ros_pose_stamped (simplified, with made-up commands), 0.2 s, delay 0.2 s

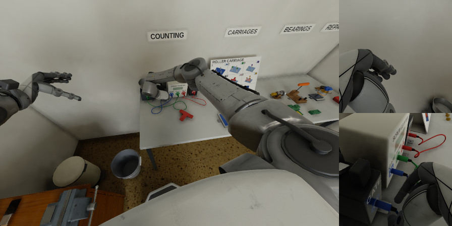R 769 -220 36, 46 2 -89, -22 -97 -13, 12, tips 17 31 122, 18 71 124, 7 47 80, -11 43 71. L 617 199 388, 36 -69 -63, -93 -27 -24, 104, tips 9 10 133, 25 -112 135, 7 -113 135, -11 -113 131. Base. Camera 127 -27 676, 58 -23 -78, -37 -93 0
right_pose: {position: {x: 0.7685, y: -0.2200, z: 0.0358}, orientation: {x: -0.964, y: 0.123, z: -0.231, w: 0.040}}
right_gripper: {position: 0.0115}
right_thumb: {thumb_x: 0.0166, thumb_y: 0.0313, thumb_z: 0.1217}
right_index: {index_x: 0.0177, index_y: 0.0708, index_z: 0.1237}
right_middle: {middle_x: 0.0066, middle_y: 0.0472, middle_z: 0.0796}
right_ring: {ring_x: -0.0108, ring_y: 0.0430, ring_z: 0.0714}
left_pose: {position: {x: 0.6170, y: 0.1995, z: 0.3876}, orientation: {x: 0.689, y: -0.582, z: 0.400, w: 0.163}}
left_gripper: {position: 0.1037}
left_thumb: {thumb_x: 0.0088, thumb_y: 0.0099, thumb_z: 0.1331}
left_index: {index_x: 0.0249, index_y: -0.1125, index_z: 0.1348}
left_middle: {middle_x: 0.0065, middle_y: -0.1125, middle_z: 0.1353}
left_ring: {ring_x: -0.0114, ring_y: -0.1132, ring_z: 0.1313}
base: {forward: 0.0000, left: 0.0000, turn_left: 0.000}

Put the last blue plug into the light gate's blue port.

right_pose: {position: {x: 0.7518, y: -0.2162, z: 0.0657}, orientation: {x: -0.965, y: 0.115, z: -0.232, w: 0.045}}
right_gripper: {position: 0.0113}
right_thumb: {thumb_x: 0.0165, thumb_y: 0.0299, thumb_z: 0.1222}
right_index: {index_x: 0.0176, index_y: 0.0705, index_z: 0.1234}
right_middle: {middle_x: 0.0065, middle_y: 0.0475, middle_z: 0.0800}
right_ring: {ring_x: -0.0108, ring_y: 0.0428, ring_z: 0.0711}
left_pose: {position: {x: 0.6170, y: 0.1994, z: 0.3876}, orientation: {x: 0.689, y: -0.583, z: 0.400, w: 0.163}}
base: {forward: 0.0002, left: 0.0000, turn_left: 0.000}
